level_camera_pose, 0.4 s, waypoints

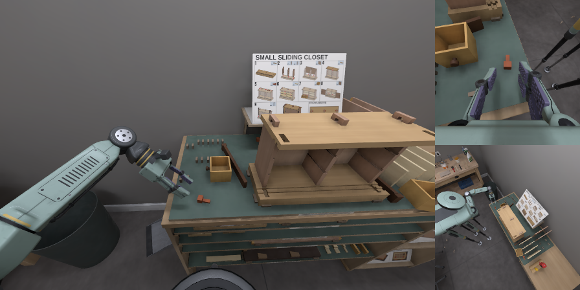R -114 422 318, 71 69 -15, -20 0 -98, 44. Base. Camera 509, 0 60 80, 100 0 0
R472605329571569485480500402044 B500500500

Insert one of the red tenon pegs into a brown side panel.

R482616327571569486480500402044
